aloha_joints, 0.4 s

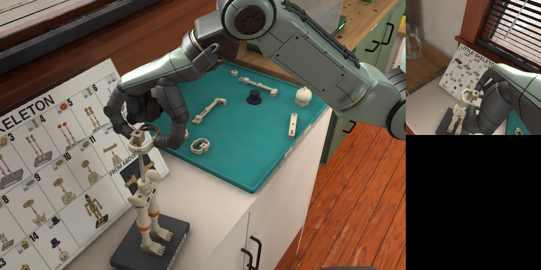R joints -39 7 122 -8 -89 34, 491 330 276, -2 27 -96, 99 12 1, 21, tips 22 29 129, 23 83 131, 8 54 76, -14 51 68. Torso joints 748. Camera 165 718 694, 38 -68 -63, -87 -49 0
[-0.674, 0.126, 2.131, -0.142, -1.561, 0.598, 0.18, 0.022, 0.029, 0.129, 0.023, 0.083, 0.131, 0.008, 0.054, 0.076, -0.014, 0.051, 0.068, 0.748]

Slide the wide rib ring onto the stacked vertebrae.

[-0.672, 0.114, 2.118, -0.140, -1.537, 0.600, 0.05, 0.023, 0.033, 0.128, 0.024, 0.078, 0.129, 0.008, 0.053, 0.076, -0.014, 0.051, 0.068, 0.748]
